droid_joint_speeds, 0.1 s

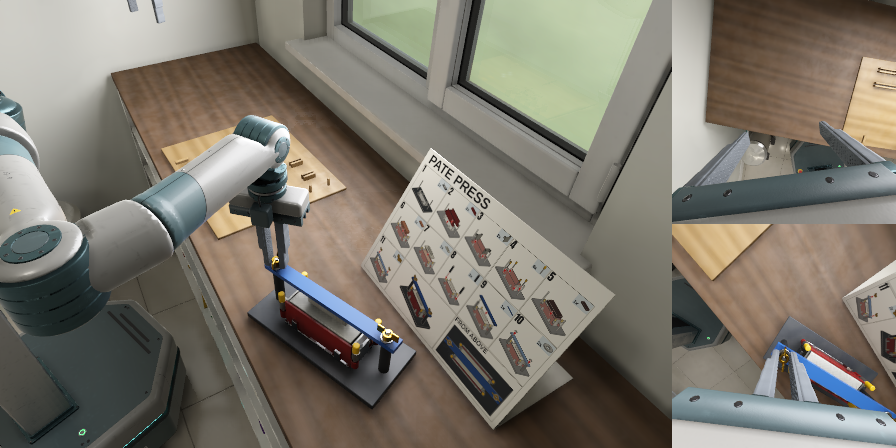R joints 76 106 -76 117 -86 88 165, 327 -630 133, 1 0 -100, 43 -90 0, 19. L joints 108 36 -93 80 103 -101 45, 676 257 292, 0 0 -100, 0 -100 0, 128. Torso joints 654. Base. Camera -72 -1119 795, 56 48 -68, 65 -76 0

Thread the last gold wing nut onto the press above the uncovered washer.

[-0.04, 0.00, 0.03, 0.00, 0.02, -0.01, -1.78, 0.59, 0.00, 0.01, 0.00, 0.01, 0.00, 0.00, 0.00, 0.00, 0.000, 0.000, 0.000, 0.00]
